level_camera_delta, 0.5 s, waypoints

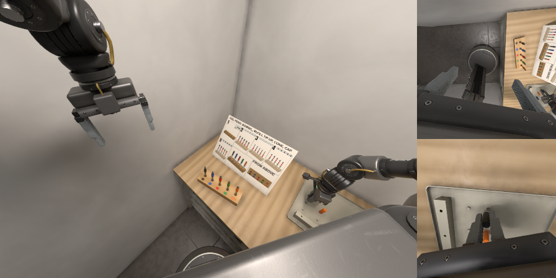R 521 722 274, 0 100 0, 44 0 90, 14. L -208 245 259, 4 100 -8, 88 0 48, 110. Base. Camera 787, 0 72 69, 100 0 0

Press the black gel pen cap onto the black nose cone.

R325424530500490499486 L500500500 B500500500
